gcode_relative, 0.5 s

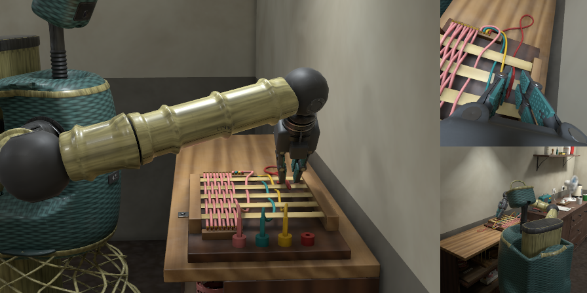R 735 -216 83, -19 54 -82, 94 34 0, 19. Base. Camera 925 -1334 432, -28 92 -26, 96 29 0

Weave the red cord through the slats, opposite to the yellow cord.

G91 G1 X-7.7 Y22.0 Z6.6 A-12.1 B-4.3 C0.5 S18.5
